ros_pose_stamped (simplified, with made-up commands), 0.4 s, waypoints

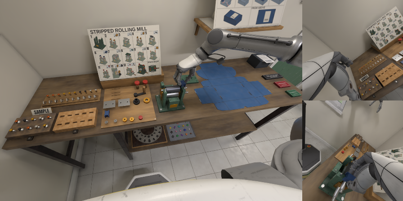R 571 -254 169, 1 0 -100, -2 100 0, 18, tips 15 32 134, 26 66 135, 7 66 135, -11 46 60. L 435 516 446, 0 0 -100, -100 0 0, 104, tips 9 10 133, 25 -112 135, 6 -113 135, -11 -113 131. Base. Head -9 51. Camera 129 -11 603, 61 -10 -78, -16 -99 0
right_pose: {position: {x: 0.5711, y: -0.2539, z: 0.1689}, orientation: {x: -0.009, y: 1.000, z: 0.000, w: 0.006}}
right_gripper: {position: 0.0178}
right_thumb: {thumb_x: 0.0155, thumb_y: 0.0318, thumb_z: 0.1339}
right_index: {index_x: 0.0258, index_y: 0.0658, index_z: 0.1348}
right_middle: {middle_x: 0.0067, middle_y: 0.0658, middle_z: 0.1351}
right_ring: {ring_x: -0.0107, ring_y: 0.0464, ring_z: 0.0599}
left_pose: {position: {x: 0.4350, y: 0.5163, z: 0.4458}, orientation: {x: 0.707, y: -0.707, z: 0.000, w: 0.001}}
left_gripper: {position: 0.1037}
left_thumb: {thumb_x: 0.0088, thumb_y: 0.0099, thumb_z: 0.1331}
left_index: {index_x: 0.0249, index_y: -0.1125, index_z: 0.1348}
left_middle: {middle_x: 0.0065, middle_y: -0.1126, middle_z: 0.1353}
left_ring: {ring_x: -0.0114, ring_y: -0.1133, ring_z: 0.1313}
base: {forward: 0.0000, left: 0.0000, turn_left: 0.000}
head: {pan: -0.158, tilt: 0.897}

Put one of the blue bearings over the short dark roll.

right_pose: {position: {x: 0.5711, y: -0.2544, z: 0.1547}, orientation: {x: -0.009, y: 1.000, z: 0.001, w: 0.007}}
right_gripper: {position: 0.0033}
right_thumb: {thumb_x: 0.0155, thumb_y: 0.0507, thumb_z: 0.1277}
right_index: {index_x: 0.0244, index_y: 0.0571, index_z: 0.1319}
right_middle: {middle_x: 0.0067, middle_y: 0.0566, middle_z: 0.1313}
right_ring: {ring_x: -0.0107, ring_y: 0.0456, ring_z: 0.0606}
left_pose: {position: {x: 0.4349, y: 0.5164, z: 0.4454}, orientation: {x: 0.707, y: -0.707, z: 0.000, w: 0.002}}
base: {forward: -0.0002, left: -0.0001, turn_left: 0.000}
